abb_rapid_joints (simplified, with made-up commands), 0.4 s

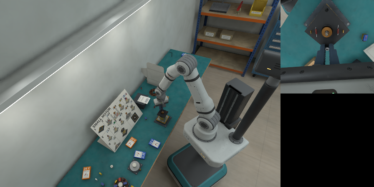R joints 72 25 132 0 24 -149, 177 -367 116, 0 0 -100, 97 -23 0, 9. Torso joints 545. Base. Camera 652 353 1273, -26 -62 -74, -86 50 -11
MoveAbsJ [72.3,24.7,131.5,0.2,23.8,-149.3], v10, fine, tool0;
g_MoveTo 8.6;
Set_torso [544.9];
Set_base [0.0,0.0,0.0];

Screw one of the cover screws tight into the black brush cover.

MoveAbsJ [72.3,24.7,131.6,0.3,23.6,-103.5], v10, fine, tool0;
g_MoveTo 0.3;
